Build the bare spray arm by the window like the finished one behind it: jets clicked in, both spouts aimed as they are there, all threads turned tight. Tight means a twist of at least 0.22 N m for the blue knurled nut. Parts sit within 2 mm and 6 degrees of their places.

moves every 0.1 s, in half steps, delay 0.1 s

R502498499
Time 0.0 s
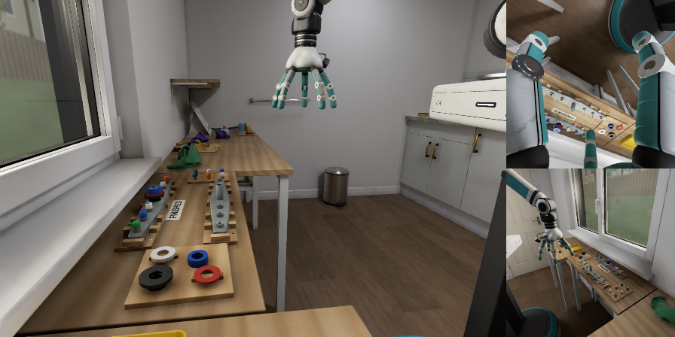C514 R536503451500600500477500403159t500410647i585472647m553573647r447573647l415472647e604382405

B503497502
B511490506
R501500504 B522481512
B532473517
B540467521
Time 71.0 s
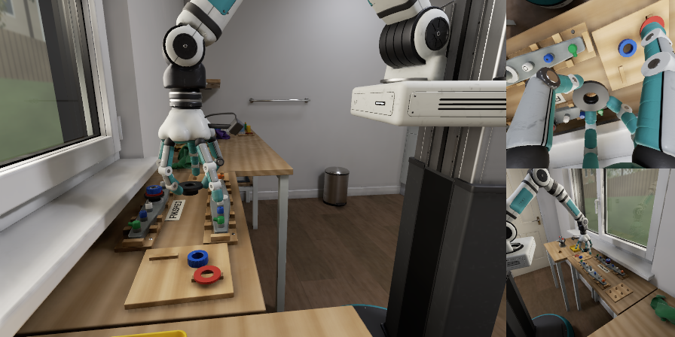C514 R468541384499600500407499463046t500470646i594469643m518525646r482526647l410471645e535404406

R522490605500520500500
R522494605502520499500i498501501m488487492l501500500
R521496603502520499500
R521500596500518500500
R520500588500514500500
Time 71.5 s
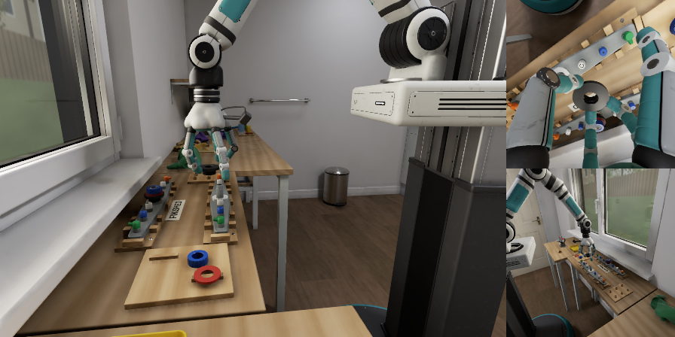C514 R474539413499600500402499482046t500470646i589471645m518526646r482525647l411471645e539398420

R514502565
R509502539502502499500
R506502517
hold
hold
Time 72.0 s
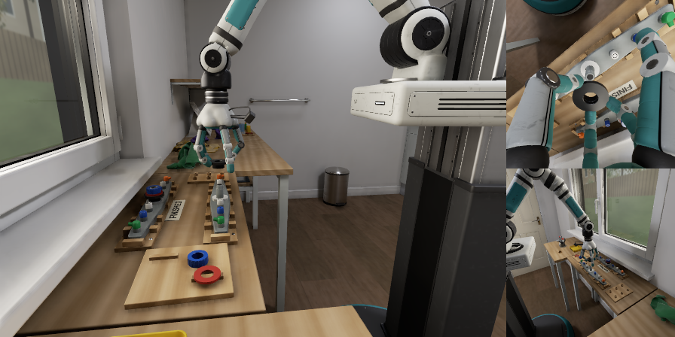C514 R476540428500600500401500489046t500470646i589471645m518526646r481525647l411471645e539397427

hold
R503524501
R503548501
R503550501
R503540501
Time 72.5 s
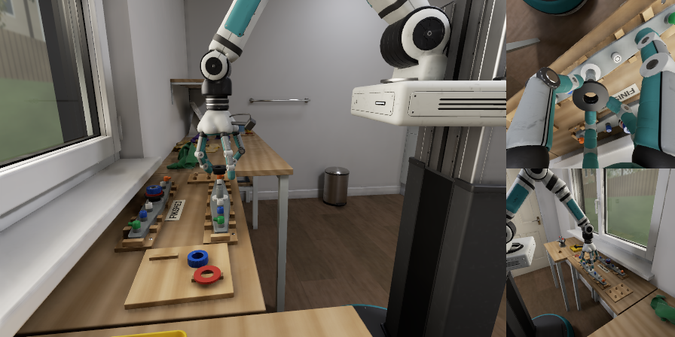C514 R477546428500600500401500489046t500470646i589471645m518526646r481525647l411471645e536400427

R503530501
R503524501
R503526503
R503528501
R503530501
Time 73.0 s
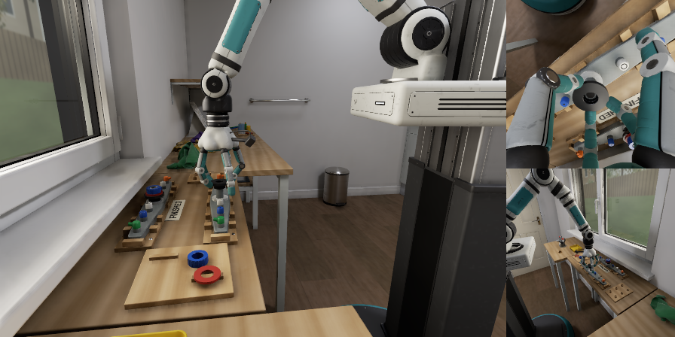C514 R477555428500600500401500489046t500470646i589471645m518526646r481525647l411471645e530406427

R503526501
R503516501
hold
hold
hold
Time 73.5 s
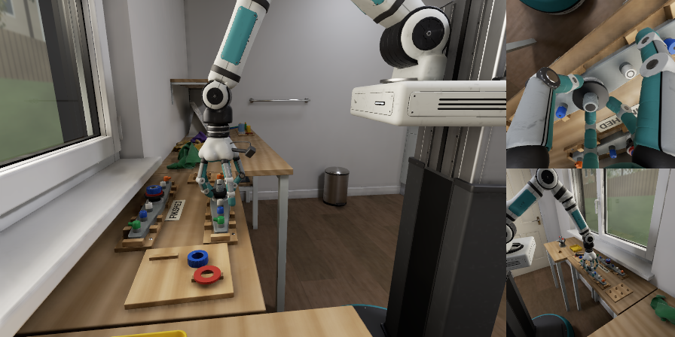C514 R477561428500600500401500489046t500470646i589471645m518526646r481525647l411471645e527409427

R501496502t500510496m494494497r507491496
R501494502t500499500m500499500r500499500
Rm500501500r500501500
Rm500501500r500501500
R503496501t500500499m500501500r500501500
R503494501m500501500r500501500
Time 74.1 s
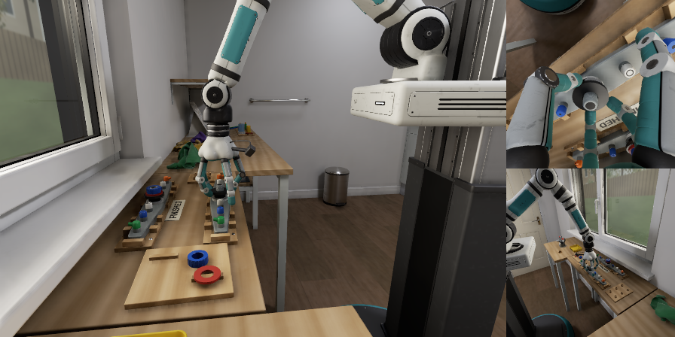C514 R477560428500600500401500489050t500468646i589471645m519527646r480527647l411471645e527409427

R503486501t500495500i502499499m503504500r497504500l498500499
R502474499t500493500i512496494m504505500r496505499l489496494
R503462490500498500500i513496492r497504499l484495491
R503460473500494500500t500497500i513496492m502501500r499501499
R504470444500482500500i512496491l488496491
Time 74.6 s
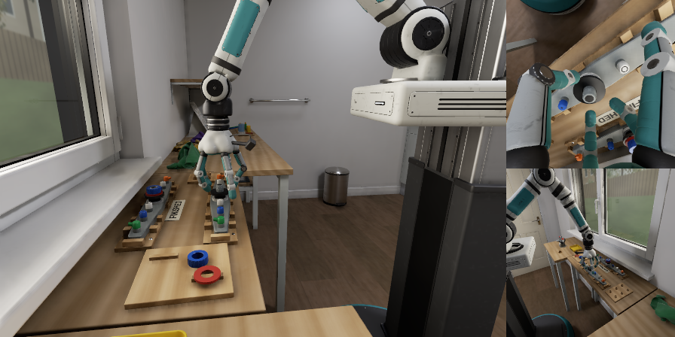C514 R477555427500600500401500488061t500462646i597468641m522532646r477531647l402468641e530405427

R505482418500468500500i510497492l491497492
R505490405500458500500i508497493l493498494
R506494403500454500500i505498495l495498496
R507498400497452499500
R507500400497452499500
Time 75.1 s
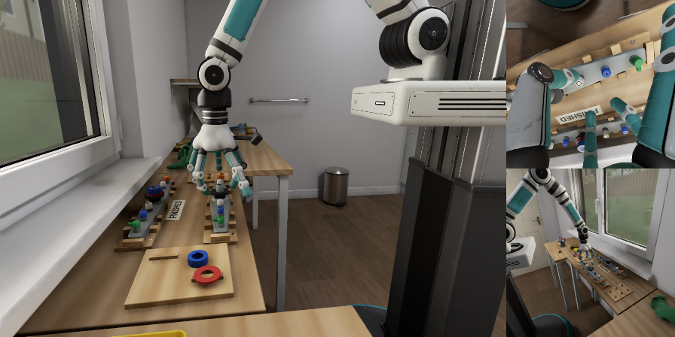C514 R478551405500600501409500458062t500461646i611464630m523531646r477531646l388464630e534403415

R506502403498452501500
R506502403498452501500
R506506401500452500500
R506510403500452500500
R506512403498452501500
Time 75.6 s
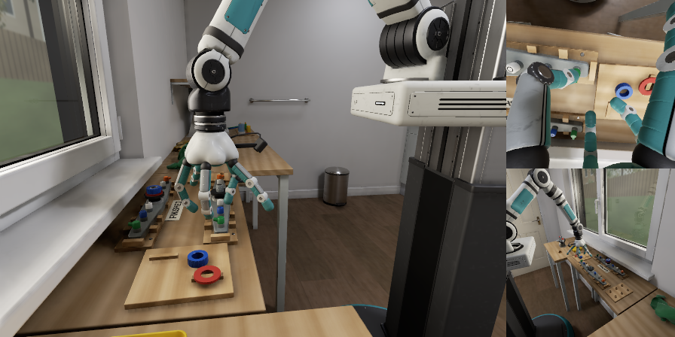C514 R480552376500600501438500421062t500461646i612463629m523531646r477531646l387463629e535407400

R505516405498454501500
R506522413498460501500
R506526426498470501500
R504522450498482501500
R503516471
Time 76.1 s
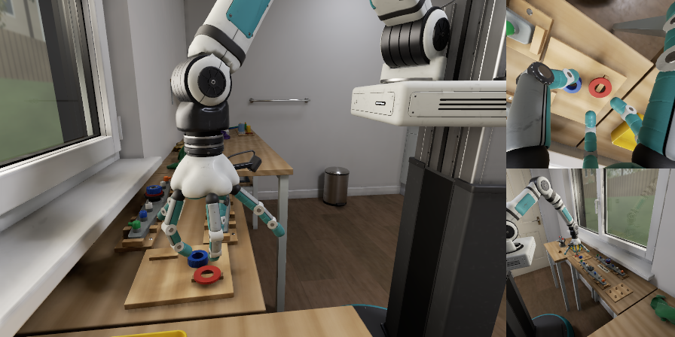C514 R481558351500600500474500403062t500461646i612463629m523531646r477531646l387463629e534415386

R502508489
hold
hold
R503498503500500500500
R503502503
R501520504t500504500m498497500r502497500
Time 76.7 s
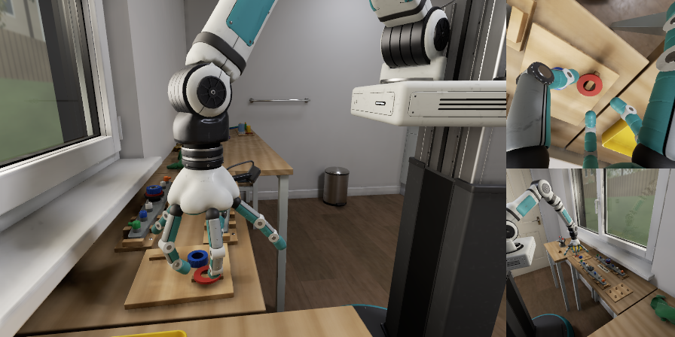C514 R481560347500600500477500403062t500461646i612463629m523531646r477531646l387463629e534418384

R499536503
R499532503m498497500r502497500
R501520502500500500500t500504500m498497500r502497500
Rm498497500r502497500
Rt500504501m498497501r502497501
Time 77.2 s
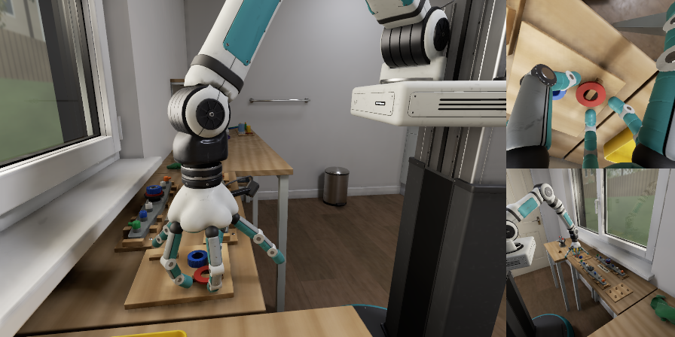C514 R481568347500600500477500403054t500466646i612463629m521528646r479528646l387463629e531423382

Rt500504500m498497500r502497500
Rt500504500m497497500r503497500
Rt500505500m497496500r503496500
Rt500504500m497496500r503496500
Rt500504500m497496500r503496500
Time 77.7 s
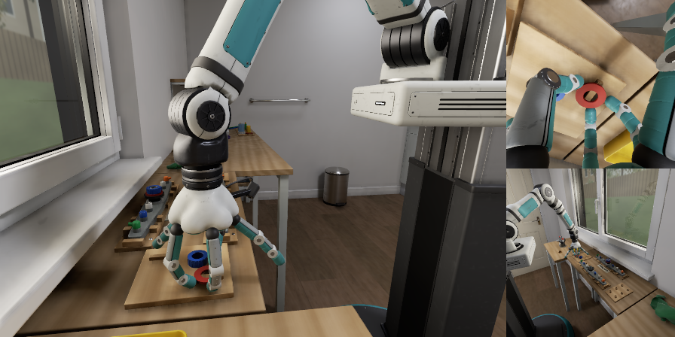C514 R481568347500600500477500403043t500472646i612463629m517524646r483524647l387463629e531423382

Rt500503499m498498499r502497499
Rt500510495i499501502m495493496r505493496l502501502
Rt500516492i497501503m492489493r508488493l505502505
Rt500517491i494502505m491488493r509487493l507503506
Ri494502505r509488493l507502506
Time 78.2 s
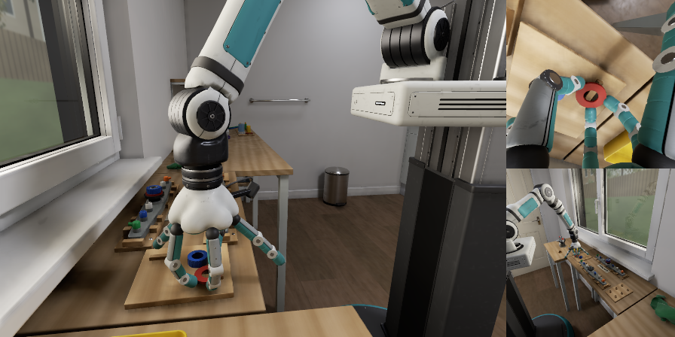C514 R481568347500600500477500403039t500474646i612464630m516522646r484522646l389464631e531423382

Ri494502505l506502505
R501486502i494502505m493488494l506502505
R501470504i494502505
R502448516500508500500i494502504
R500430530500516500500i494502504l502501501
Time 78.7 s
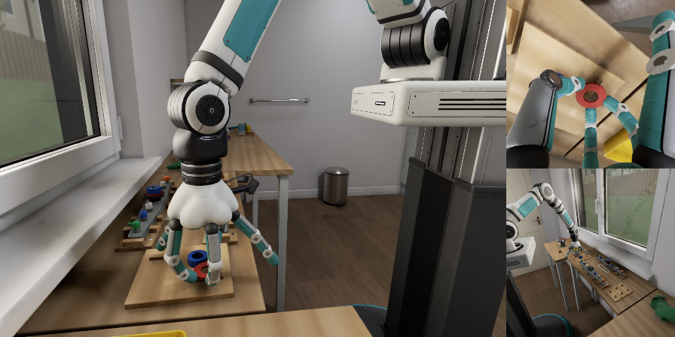C514 R481565348500600500477500403038t500474646i603467637m516522646r484522646l398467639e532421383

R500428553500528500500i494502504r508488493
R499436575500540500500i493502504
R499448589500544500500l503501502
R499460596500546500500l505501503
R498470598500546500500i497501501
